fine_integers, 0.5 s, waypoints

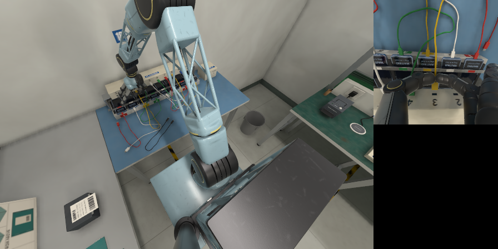R 754 55 947, 14 6 -99, 3 100 6, 0, tips 0 -13 158, 30 118 163, 0 9 160, -30 116 163. Base. Camera -4 164 1631, 44 -31 -85, -57 -82 0
75355,5479,94711,546,30006,871,0,0,-1288,15811,3034,11827,16269,0,906,16040,-3034,11646,16323,0,0,0

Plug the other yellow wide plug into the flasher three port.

76745,5351,94771,433,30208,1097,0,0,-1027,15636,3034,11854,16227,0,402,15771,-3034,11733,16273,11,-2,2
